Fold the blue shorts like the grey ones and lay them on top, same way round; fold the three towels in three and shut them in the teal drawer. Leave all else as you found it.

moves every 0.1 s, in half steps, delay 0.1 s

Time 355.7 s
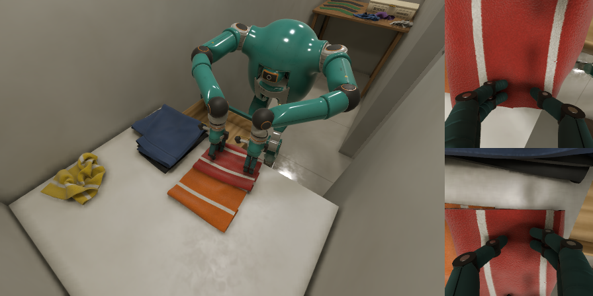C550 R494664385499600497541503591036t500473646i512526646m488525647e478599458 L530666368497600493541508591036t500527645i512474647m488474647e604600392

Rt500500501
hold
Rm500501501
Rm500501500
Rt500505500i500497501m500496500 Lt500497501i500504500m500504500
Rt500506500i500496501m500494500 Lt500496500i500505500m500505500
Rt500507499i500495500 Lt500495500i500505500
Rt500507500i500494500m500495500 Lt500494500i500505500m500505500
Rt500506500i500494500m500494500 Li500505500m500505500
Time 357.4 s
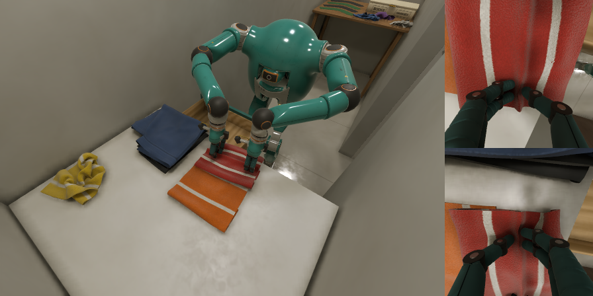C550 R494664385499600497541503591010t500483646i512510647m488511647e478599458 L530666368496600493541508591009t500512646i512487647m488486647e604600392

R498506499i500494499m500493499 Lt500494499i500507499
Ri500494499m500493499 Lt500493499i500502499m500506499
Rm500493499 Lt500496499i500503499m500503499
Ri500494500m500498499 Lt500487494i500511496m500511496
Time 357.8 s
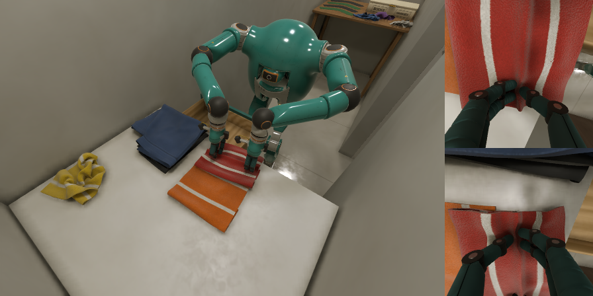C550 R494664385499600497541503591008t500482646i512506647m488508648e478599458 L530666368496600493541508591004t500509647i512488647m488487647e604600392

Ri500499499m500497498 Lt500477487i500519492m500519492
Rt500513495i500491495m500489495 L503508499t500471481i500524488m500524488
Rt500523489i500483491m500481491
Rt500529484i500478488m500476488 L501508498t500473483
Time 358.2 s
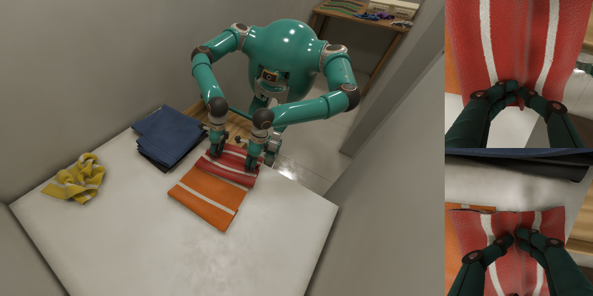C550 R494664385499600497541503591000t500487644i512503646m488504646e478599458 L530666368497600493541508591000t500506645i512492646m488491646e604600392

Rt500525486m500480489 L501508498
R498506499
Ri500482490
hold
R498506499 L501510498
hold
L501508498
R498508499
hold
hold
hold
hold
R498506499
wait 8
R497496498499500502500 L501498498498500499500
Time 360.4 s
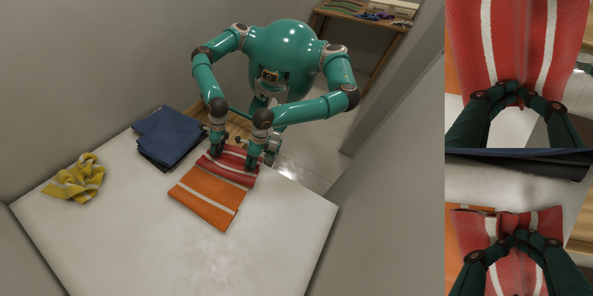C550 R494664385499600497541503591000t500488644i512502645m488503645e478599458 L530666368497600493541508591000t500506645i512492646m488491646e604600392

R495484497496502502500 L501488498496500502500
R495474494493502503500 L499478494493500503500
R494470491492500504500 L498470492491500503500
R492468490489500505500 L497468491491500503500
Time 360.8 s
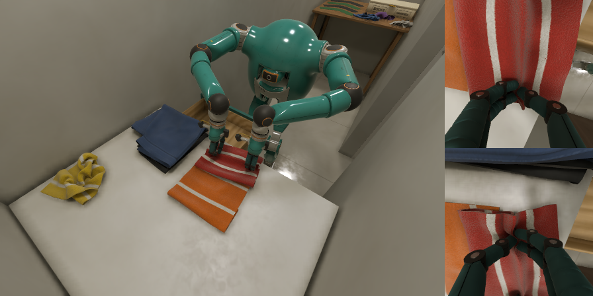C550 R493659384496600493542508591000t500488644i512502645m488502645e477596459 L530662367495599488541513590000t500506645i512492646m488491646e606597391

R493468485489500505500 L493470488489500505500
R492470483488500507500 L492470483488500507500
R492472483487500505500 L492472480488500507500
R491472482487500505500 L492474480487500505500
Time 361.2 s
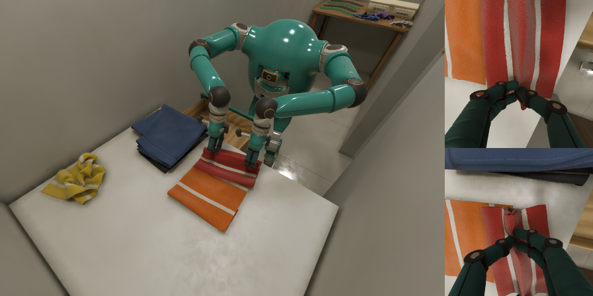C550 R492653380492598484541518589000t500488644i512502645m488502645e476593461 L528655363491597480540522589000t500506645i512492646m488491646e607594392

R489474480488500507500 L489474480488500504500
R490478479489500505500 L490476479489500505500
R489480478489500505500 L490480479489500505500
R490482479489500505500 L492484480489500505500
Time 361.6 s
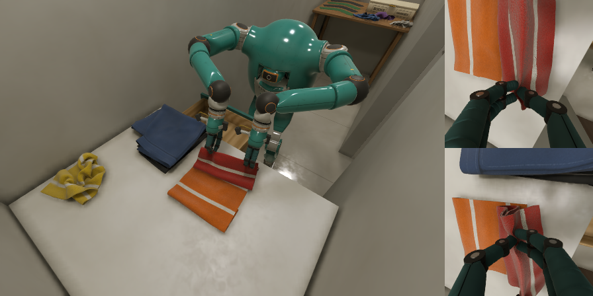C550 R489647375488596475540527587000t500488644i512502645m488502645e476590461 L526649359487595471539532586000t500505645i512492646m488491646e607592392

R491484482492500504500 L492486483492500504500
R495492489495500504500i500482490 L495492489493500503500
R499498497497500501500
L500500500
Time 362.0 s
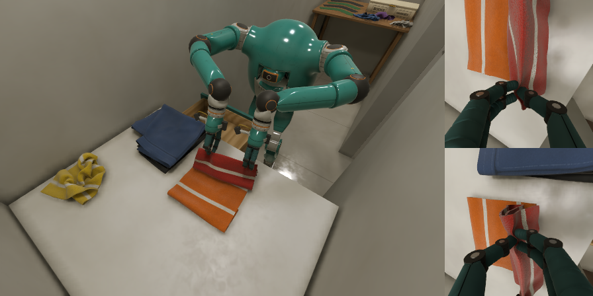C550 R488645373486595471540532586000t500488644i512502645m488502645e476589461 L525648356485593467539536585000t500505645i512492646m488491646e607591392

hold
hold
hold
hold
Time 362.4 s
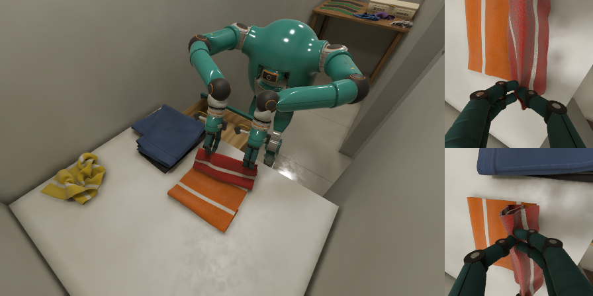C550 R488645373487595471540532586000t500488644i512502645m488502645e476590461 L525647356485593467539536585000t500505645i512492646m488491646e607591392

L499502502
hold
hold
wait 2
R496490492499500502500 L497488491
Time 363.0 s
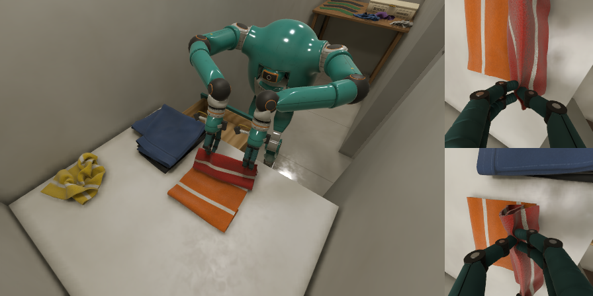C550 R488645373487595471540532586000t500488644i512502645m488502645e476590461 L525648356485593467539536585000t500505645i512492646m488491646e607591392

R492478483496500502500 L492476483499500502500
R492470480496500502500 L492470480496500502500
R492468483495500504500 L494470481493500503500
R495466487495500504500 L496466485493502503500
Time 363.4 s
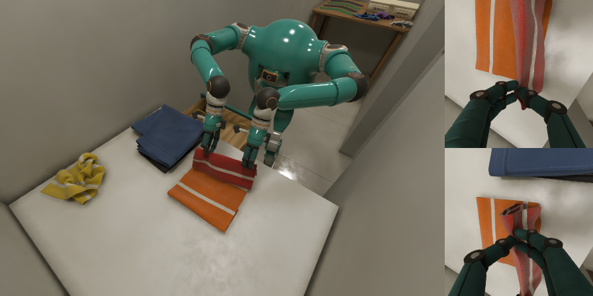C550 R486639369485594468539535585000t500488644i512502645m488502645e479588459 L523642352484592464538539584000t500505645i512492646m488491646e605589393

R495464489495500504500 L495464489495500504500
R499462494496500502500 L499460494
R500460500 L502460501
R501458506 L503456507
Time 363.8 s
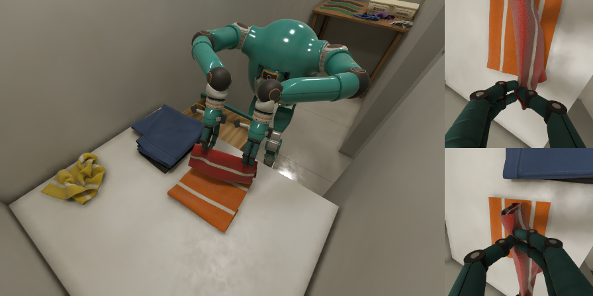C550 R486631367484593466538538584000t500488644i512502645m488502645e480584460 L522633351482591462537542583000t500505645i512491646m488491646e605585393

R505456511501500498500 L505456511501502498500
R507454515504500498500 L505456513504502498500
R507456515 L507456515504500498500
R507456515503500499500 L507458515504500498500
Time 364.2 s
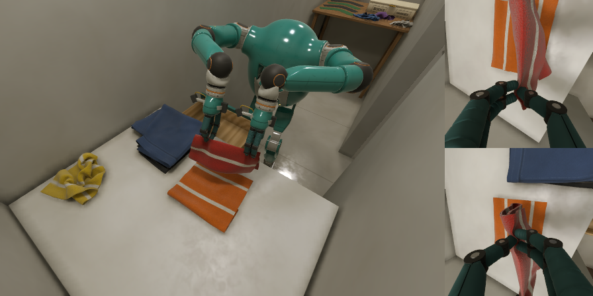C550 R487621370485593467539536585000t500488644i512502645m488502645e481579461 L524623354483592464538540583000t500505645i512491646m488491646e605580395

R507458515504500498500 L506456516504500498500
R506458516504500498500 L509458516504500498500
R506460516504500498500 L509460516504500498500
R507462515506500499500 L508462517504500498500
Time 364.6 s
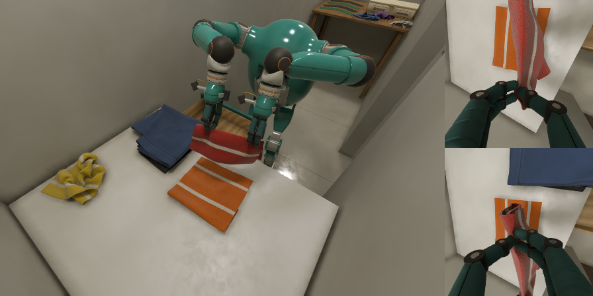C550 R489612374486594470539533586000t500488644i512502645m488502645e482574462 L525614357485593467539537585000t500505645i512492646m488491646e605576396

R507464515506502499500 L508462517504500498500
R508466517504502498500 L508466517504500498500
R508468517 L507468515503500499500
R506470516503500499500 L507470515503500499500
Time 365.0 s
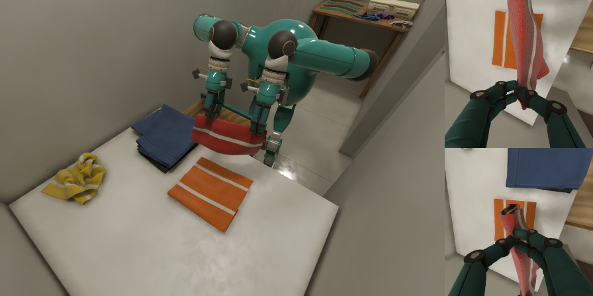C550 R490604378487595473540530587000t500488644i512502645m488502645e483570463 L527606361485594469539534585000t500505645i512492646m488491646e605572397

R508472513504500498500 L507474515504500498500
R506484509 L506484509
R501496503
hold
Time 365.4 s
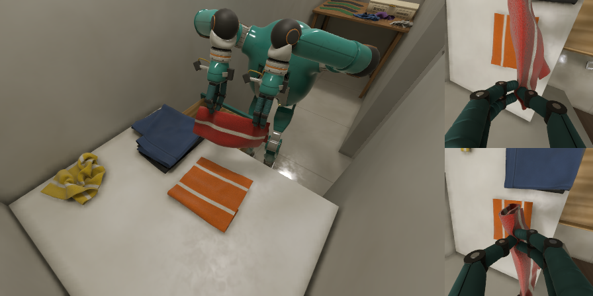C550 R492600380488596474540529587000t500488644i512502645m488502645e484568463 L528602363486595471540532586000t500505645i512492646m488491646e605570398

hold
hold
hold
hold
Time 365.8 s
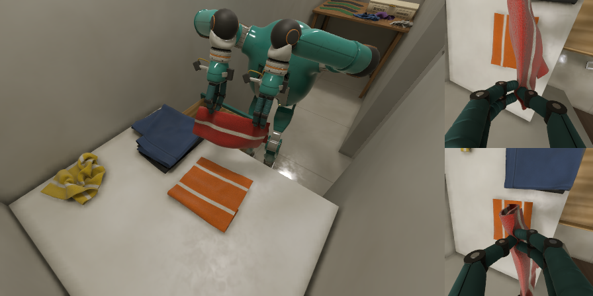C550 R491601380488596474540528587000t500488644i512502645m488502645e484568463 L528603363486595471540532586000t500505645i512492646m488491646e605570398

hold
hold
hold
hold
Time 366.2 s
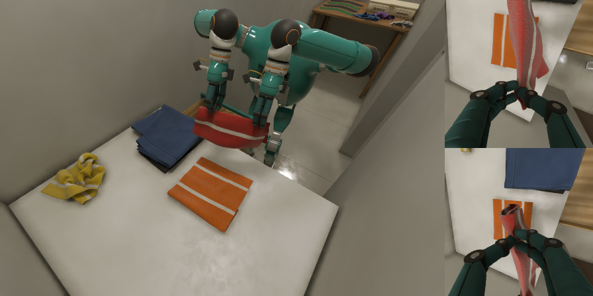C550 R491601380488596474540528587000t500488644i512502645m488502645e484568463 L528603363486595471540532586000t500505645i512492646m488491646e605570398

hold
hold
hold
hold
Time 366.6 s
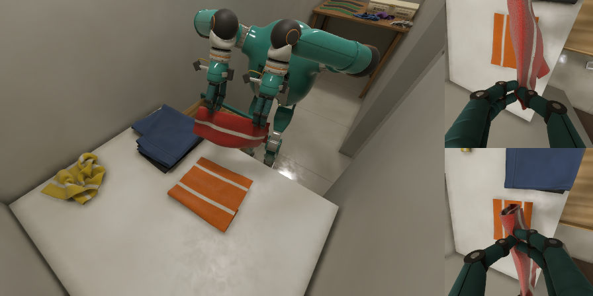C550 R491601380488596474540528587000t500488644i512502645m488502645e484568463 L528603363486595471540532586000t500505645i512492646m488491646e605570398

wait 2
Rt500519491i500486493m500485493
Rt500513494i500490495m500490495
Rt500508496i500494497m500493497
Rt500506498i500496498m500495498
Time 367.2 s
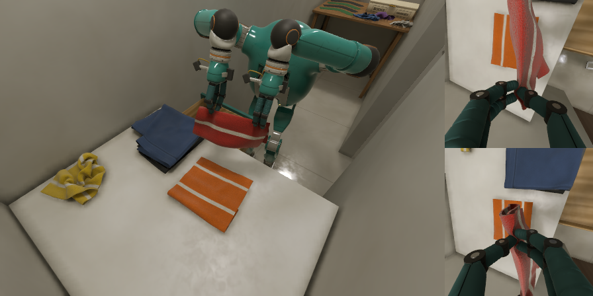C550 R491601380488596474540528587000t500487644i512502645m488503646e484568463 L528603363486595471540532586000t500505645i512492646m488491646e605570398

Rt500504499i500497499m500497499
Rt500503499i500498499m500498499
Rt500502499i500498499m500498499
Ri500499500
Rt500502500m500499500
Rt500501500
Ri500499500
hold
